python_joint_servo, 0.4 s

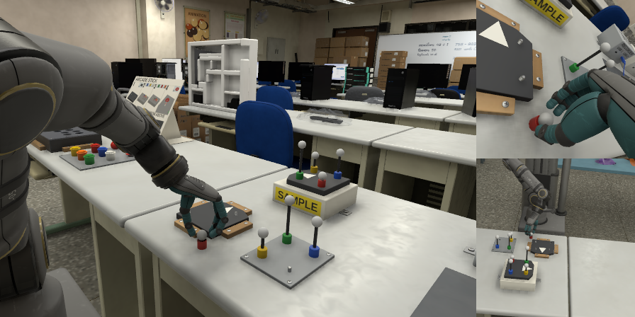R joints 101 43 126 145 -76 69 99, 361 -6 35, 0 0 -100, 82 -58 0, 24, tips 13 21 105, 18 57 105, 4 57 105. Torso joints 327. Base. Camera 34 -434 326, 67 69 -28, 72 -69 2
arm.servo_j([1.770, 0.745, 2.194, 2.530, -1.329, 1.206, 1.721])
arm.gripper.move(0.024)
arm.move_thumb(0.013, 0.021, 0.105)
arm.move_index(0.018, 0.057, 0.105)
arm.move_middle(0.004, 0.057, 0.105)
torso.move(0.327)
base.move(0.000, 0.000, 0.000)

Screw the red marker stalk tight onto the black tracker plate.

arm.servo_j([1.747, 0.693, 2.177, 2.515, -1.308, 1.218, 1.805])
arm.move_middle(0.004, 0.058, 0.105)
